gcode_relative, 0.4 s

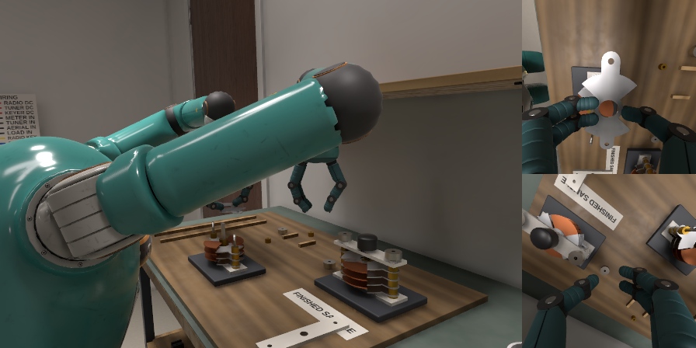R 501 -127 167, 0 0 -100, -63 78 0, 28, tips 0 -23 146, 12 22 147, -12 22 147. L 382 64 139, 3 0 -100, 100 1 3, 27, tips 0 24 130, 12 -20 131, -12 -20 130. Base. Camera 40 -736 346, 47 87 -15, 87 -48 -4

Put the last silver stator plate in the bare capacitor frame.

T1 G91 G1 X0.0 Y0.0 Z0.0 A0.0 B0.0 C0.0 S27.6
T2 G91 G1 X-26.1 Y-34.3 Z-12.8 A0.0 B0.0 C0.0 S12.8
